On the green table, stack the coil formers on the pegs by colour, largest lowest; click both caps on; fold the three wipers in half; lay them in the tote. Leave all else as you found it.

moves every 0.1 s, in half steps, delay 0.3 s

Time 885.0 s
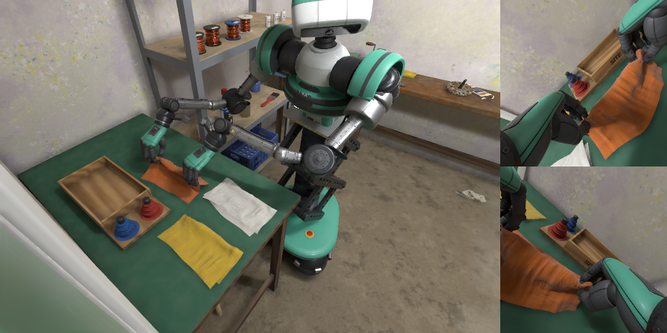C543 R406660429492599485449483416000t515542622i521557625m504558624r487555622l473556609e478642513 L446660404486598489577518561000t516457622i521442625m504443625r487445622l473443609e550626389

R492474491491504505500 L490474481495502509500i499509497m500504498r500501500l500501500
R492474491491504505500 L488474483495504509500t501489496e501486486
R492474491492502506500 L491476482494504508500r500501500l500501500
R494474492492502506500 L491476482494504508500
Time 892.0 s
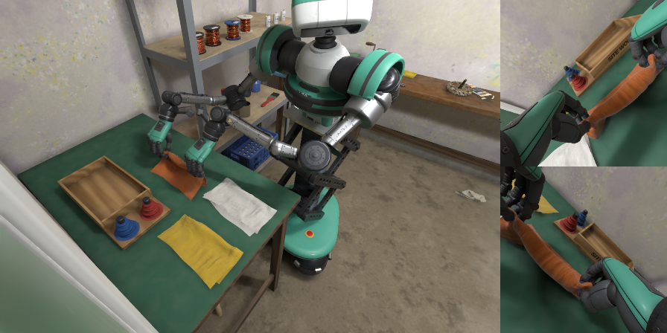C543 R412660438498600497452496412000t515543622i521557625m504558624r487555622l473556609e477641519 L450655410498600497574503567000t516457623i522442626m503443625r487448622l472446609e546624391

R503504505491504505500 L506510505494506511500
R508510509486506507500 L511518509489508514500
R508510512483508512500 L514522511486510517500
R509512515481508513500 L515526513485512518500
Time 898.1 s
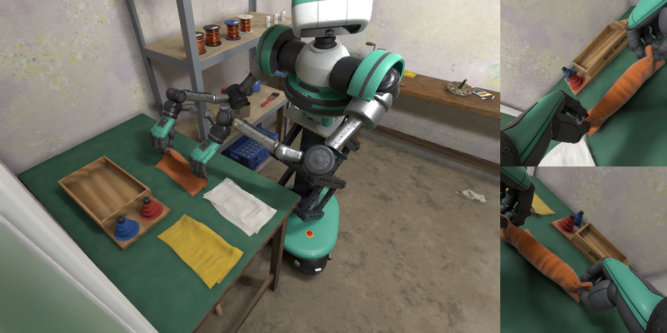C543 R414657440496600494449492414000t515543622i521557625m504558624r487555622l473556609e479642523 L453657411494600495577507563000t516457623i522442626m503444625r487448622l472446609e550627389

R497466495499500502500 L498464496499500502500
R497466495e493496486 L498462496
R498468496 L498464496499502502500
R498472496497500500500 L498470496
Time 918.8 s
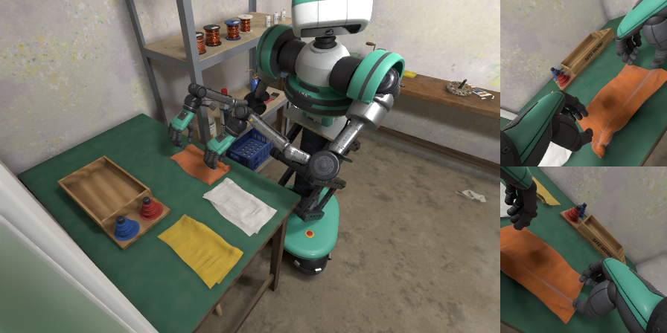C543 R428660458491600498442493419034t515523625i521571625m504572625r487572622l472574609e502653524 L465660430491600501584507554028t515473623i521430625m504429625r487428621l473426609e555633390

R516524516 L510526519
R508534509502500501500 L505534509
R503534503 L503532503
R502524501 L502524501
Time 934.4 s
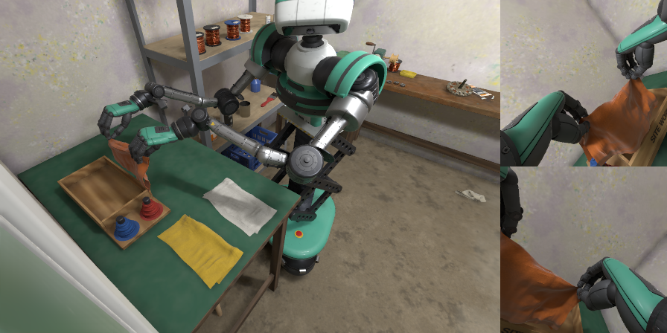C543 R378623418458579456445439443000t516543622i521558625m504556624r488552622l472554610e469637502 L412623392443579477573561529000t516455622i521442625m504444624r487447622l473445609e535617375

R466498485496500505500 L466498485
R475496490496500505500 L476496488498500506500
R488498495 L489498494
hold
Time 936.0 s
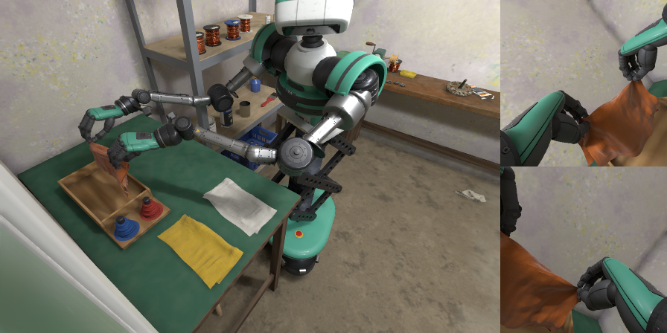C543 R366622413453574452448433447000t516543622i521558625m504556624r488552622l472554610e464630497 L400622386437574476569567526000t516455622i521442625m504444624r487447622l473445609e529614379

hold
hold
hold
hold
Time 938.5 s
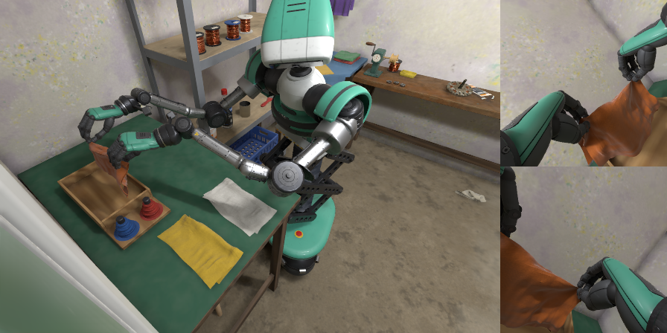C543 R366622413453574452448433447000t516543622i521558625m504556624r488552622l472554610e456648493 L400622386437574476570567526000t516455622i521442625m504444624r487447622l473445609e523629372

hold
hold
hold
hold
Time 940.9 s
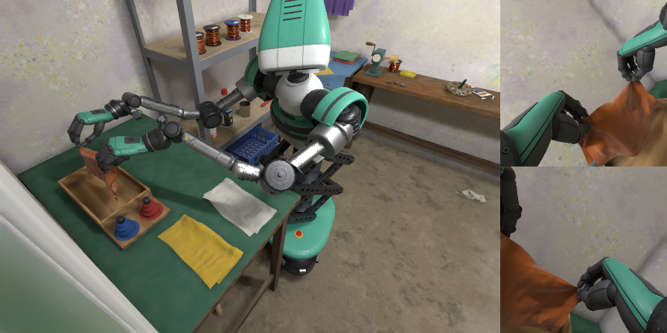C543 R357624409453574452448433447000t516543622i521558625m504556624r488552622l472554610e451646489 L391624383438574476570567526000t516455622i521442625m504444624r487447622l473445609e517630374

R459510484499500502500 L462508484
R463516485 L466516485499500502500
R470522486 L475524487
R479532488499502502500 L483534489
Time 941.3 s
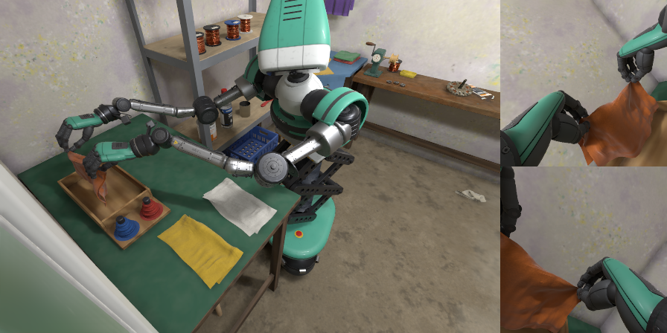C543 R348626405453574452448433447000t516543622i521558625m504556624r488552622l472554610e448638486 L382627380437574477569567526000t516455622i521442625m504444624r487447622l473445609e513627380

R489540488 L489540491500500503500
R495546491499500502500 L495544491
R494544492499500502500 L496542492e500510500
R495536493 L497534495499500502500e498502499
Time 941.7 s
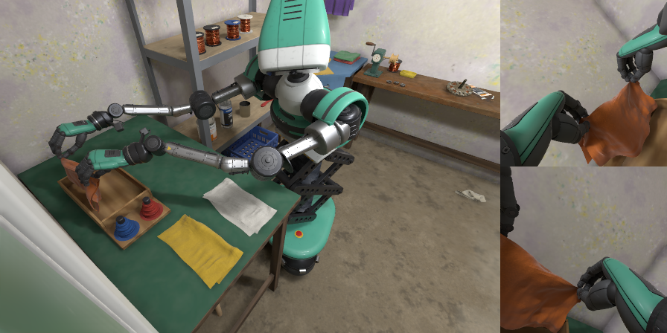C543 R342632402452573451449432448000t516543622i521558625m504556624r488552622l472554610e447630482 L377632377436573477569568525000t516455622i521442625m504444624r487447622l473445609e509625385

R497526495 L497526495e498498499
R500512497 L498512499
hold
hold
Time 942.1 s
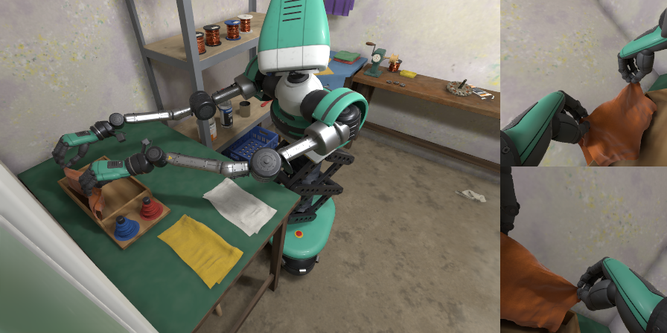C543 R341640401452572451449431448000t516543622i521558625m504556624r488552622l472554610e447629480 L376640376435572476568569525000t516455622i521442625m504444624r487447622l473445609e509628386

hold
hold
hold
hold
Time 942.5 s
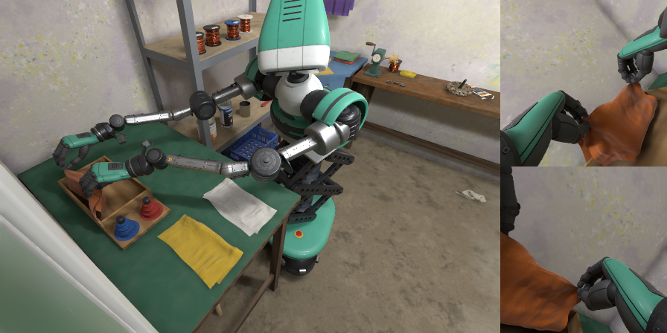C543 R341641400452572451449431448000t516543622i521558625m504556624r488552622l472554610e447629480 L376641376435572476568569525000t516455622i521442625m504444624r487447622l473445609e509628386

L501496498
hold
hold
hold
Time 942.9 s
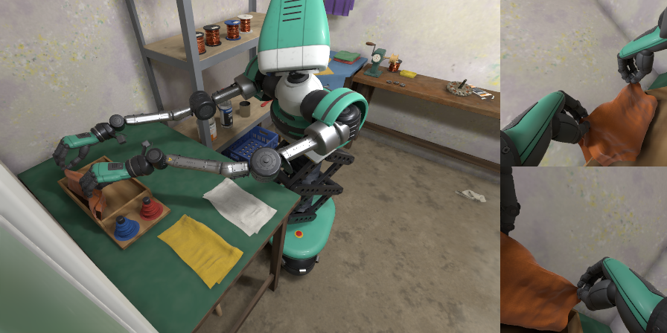C543 R341641400452572451449431448000t516543622i521558625m504556624r488552622l472554610e447629480 L376641376435572476568569525000t516455622i521442625m504444624r487447622l473445609e509628386

hold
hold
hold
hold
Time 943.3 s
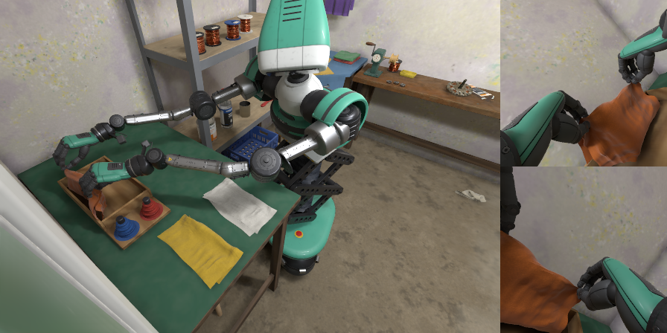C543 R341641400452572451449431448000t516543622i521558625m504556624r488552622l472554610e447629480 L376641376435572476568569525000t516455622i521442625m504444624r487447622l473445609e509627386

hold
R503500505 L503502505501500498500
R507502511503500497500 L508504512503500497500
R513508519507500495500 L513508519504498493500
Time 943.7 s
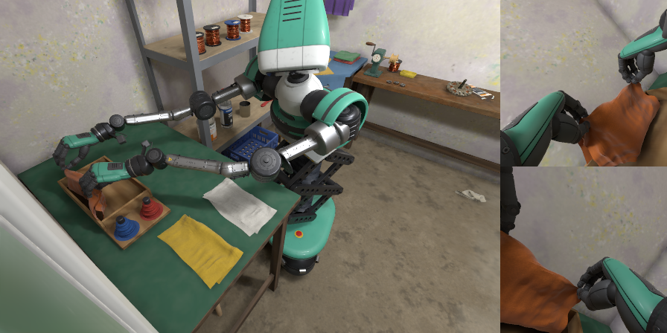C543 R341641400452572451449431448000t516543622i521558625m504556624r488552622l472554610e447629480 L376641376435572476568569525000t516455622i521442625m504444624r487447622l473445609e509627386

R518508522508500494500 L515510523503498490500
R518512525509500492500 L518512525503500490500
R518510525508500491500 L518512525505500488500
R518510522509500489500 L516514524505500488500
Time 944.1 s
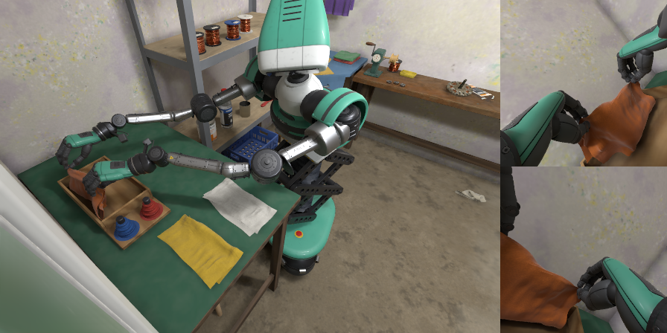C543 R343643403453575453448434446000t516543622i521558625m504556624r488552622l472554610e448633482 L378642378438575477570566527000t516455622i521442625m504444624r487447622l473445609e510628385

R518512522510498490500 L516514524504500485500
R516514521512498489500 L516516524506500484500
R516518521513500487500 L516514521506500484500
R516514521513500487500 L515516523506500484500
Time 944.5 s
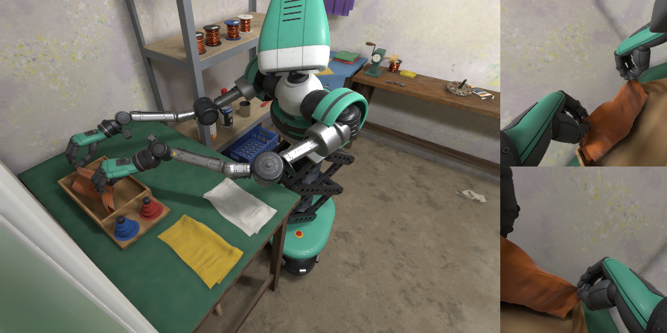C543 R346645408459581458443441443000t516543622i521558625m504556624r488552622l472554610e449639486 L382645383444580479575560528000t516455622i521442625m504444624r487447622l473445609e511630384

R516514521512500489500 L515516523507500482500
R516516521513500487500 L515516523507500482500
R515518520513500487500 L513516521507500485500
R513512516510500490500 L512514517506500487500
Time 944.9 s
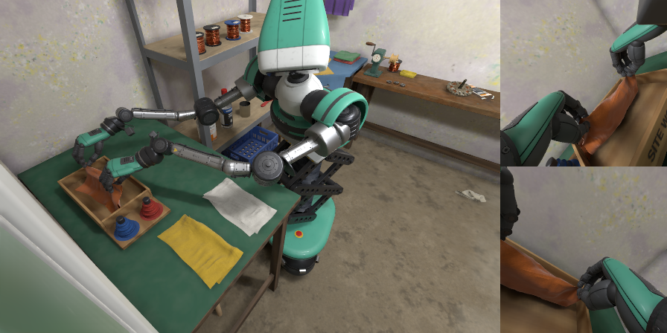C543 R350649413465587465439451438000t516543622i521558625m504556624r488552622l472554610e449641489 L385649388454587482581549531000t516455622i521442625m504444624r487447622l473445609e511630384

R510508510506500492500 L508510512503500490500
R506504505 L506502505
L503500503
hold
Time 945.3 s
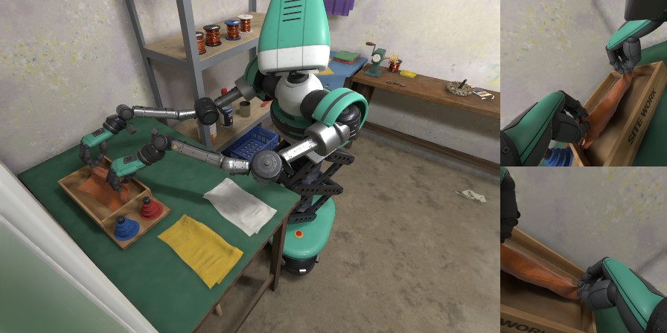C543 R353652417472592472436460434000t516543622i521557625m504556624r488552622l472554610e448642490 L388653392463592486586539532000t516455622i521442625m504444624r487447622l473445609e510629385

hold
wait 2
Re508502481
Re514506467
Re517506464
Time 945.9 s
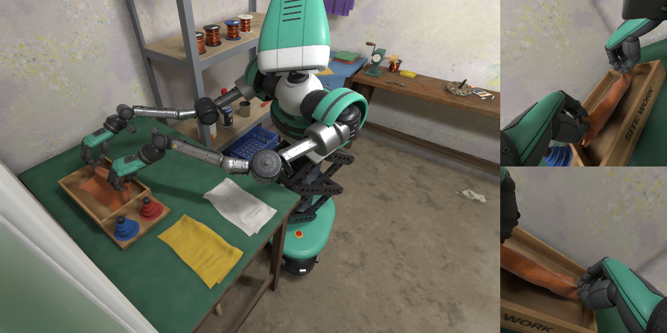C543 R353653417473592473435462434000t516543622i521557625m504556624r488552622l472554610e448642491 L389653393464592486587538532000t516455622i521442625m504444624r487447622l473445609e510629386

Re514504470
hold
hold
hold
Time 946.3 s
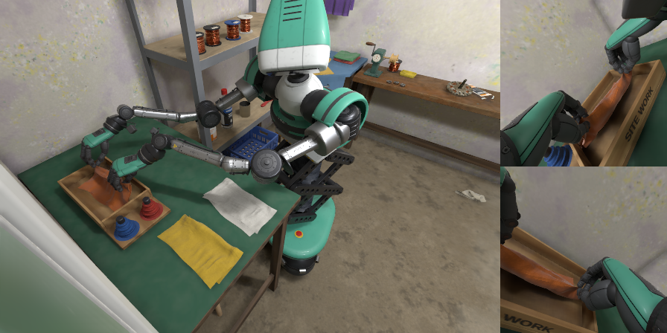C543 R353653417474592472435462434000t516543622i521557625m504556624r488552622l472554610e451643486 L389653392464592486587538532000t516455622i521442625m504444624r487447622l473445609e510629386

R502504504503500500500 L502504501501500498500
R503510505505500497500 L505510504503500497500
R506516508507500495500e495502512 L506516508504500493500
R508518509506500492500e493502515 L507518511503500490500
R505518509505500494500e493502515 L505516509504500493500e496492502
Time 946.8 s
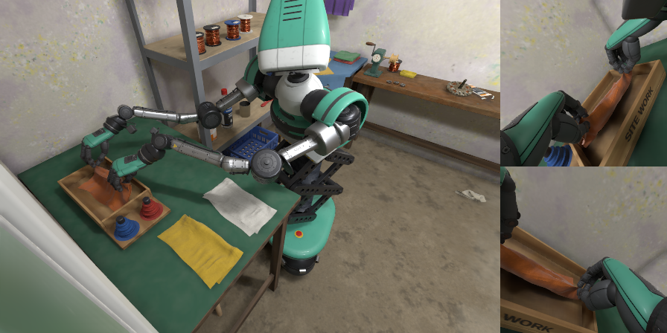C543 R353653417473593473435462434000t516543622i521557625m504556624r488552622l472554610e452643484 L389653393465593487587538533000t516455622i521442625m504444624r487447622l473445609e510629386

R505514507504500495500e495498512 L503512505502500494500e498488496
L503506500
hold
hold
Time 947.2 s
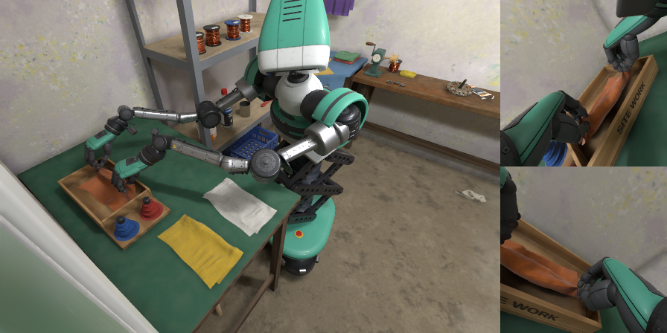C543 R355657419477595477434468432000t516543622i521557625m504556624r488552622l472554610e451644486 L390657395470595489589532533000t516455622i521442625m504444624r487447622l473445609e509629387

R500500500
hold
Rt500505498i500494498m500499500r500503500l500502500 L502496501t500496498i499506498m500499500r500498500l500498500
R502496501t499497501i500499500m500502501r500506500l500506500 Lt500504501i500501499m500498501r500495500l500495500
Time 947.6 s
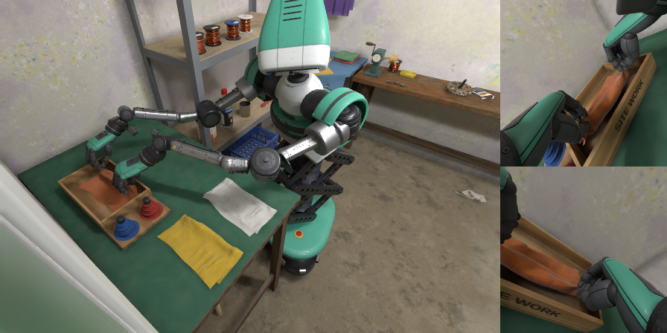C543 R355658419478595478433469432000t516543622i521557625m504556624r488552622l472554610e450644487 L390658395471595489589531534000t516455622i521442625m504444624r487447622l473445609e509628386

R502494501t499486502i500508500m500510501r500513500l500509500 L500496500t499515502i500493500m500490501r500489500l499489500
Rt499490502i500503501m500504501r500506500l500506500 L500496500t499511502i500497500m500496501r500494500l500494500
R500496500t499489501i500507500m500507500r500507500l500507500 L500494500t499512502i500492501m500493501r500492500l500492500
R500496500t500491500i500507500m500507500r500507500l501508500 Lt500510500i500492500m500493500r500492500l500492500
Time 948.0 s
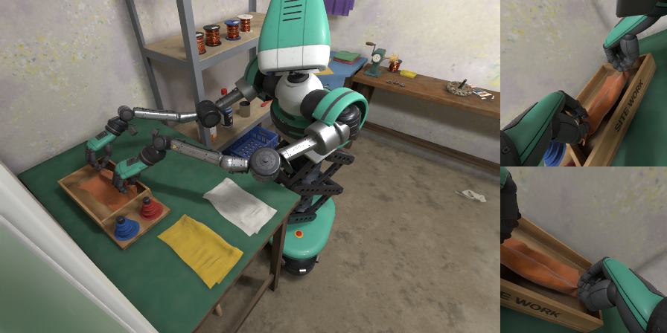C543 R355658419478595478433469432001t516541623i521557625m504557625r488557621l472558610e450644487 L390658395471595489589531533000t516458622i521442625m504443624r487443622l473441609e509628386

Rr500507500l501508500 Lt500507500m500493500l500493500
L502498501
R505496504 L505494504i500499500
R506490508 L506490508
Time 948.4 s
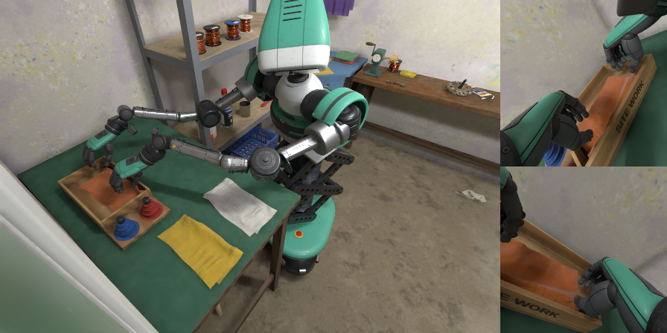C543 R355657419478595478433469432025t515527624i521567625m504567625r487567621l473568610e450643487 L390657395471595489589531533026t515473624i521433625m504433625r487432622l472430609e509628386

R508484512 L508484512
R510476510 L510478513
R508472506 L506472508
R503468503 L503468503
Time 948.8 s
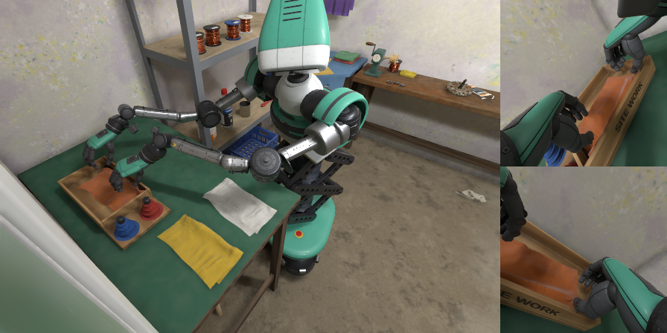C543 R356656420478595478433469432029t515525624i521569625m504569625r487570621l473571610e451644488 L391656396471595489589531534030t515475624i521430625m504430625r487430622l472428609e509628386

R500466500 L500468500
R498468499 L500468500
R498470499 L498468499
R498468496 L498466496
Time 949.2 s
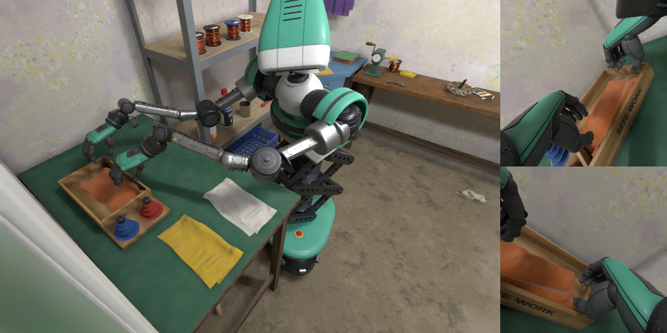C543 R357650422478595478433469432029t515525624i521569625m504569625r487570621l473571610e450644488 L392650397471595489589531533030t515476624i521431625m504430625r487430622l472428609e509626385

R497466495 L497468495
R497468495 L497468495e497472497
R498474496 L497472497e499470494
R500480497 L498480496e499476494
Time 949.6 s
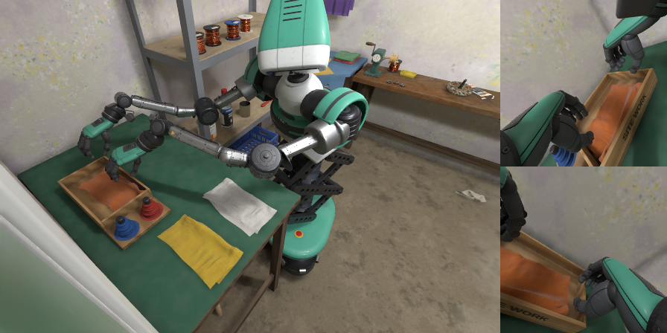C543 R356644421478595478433469432029t515525624i521569625m504569625r487570621l473571610e449640487 L392644396471595489589531533030t515476624i521431625m504430625r487430622l472428609e508623385

L500490500e500490497
Le501496498
R500498500
hold
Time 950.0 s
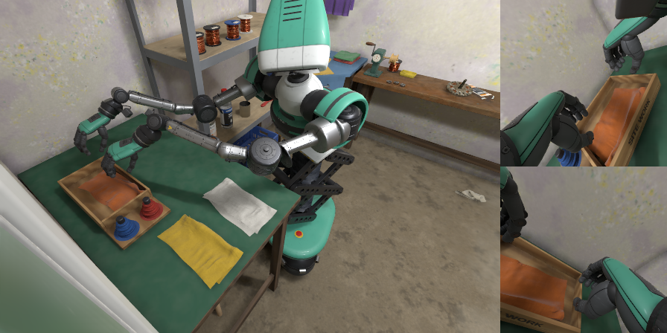C543 R356640420478595478433469432029t515525624i521569625m504569625r487570621l473571610e447637486 L391639396471595489589531533030t515476624i521431625m504430625r487430622l472428609e508618385

hold
hold
R513498497501498498500t500495500i500505500m500505500r500505500l500505500 L513498497t500505500i500495500m500495500r500495500l500495500
R527496496 L526496493
R545492493501498498500i500504500 L544492487501498498500
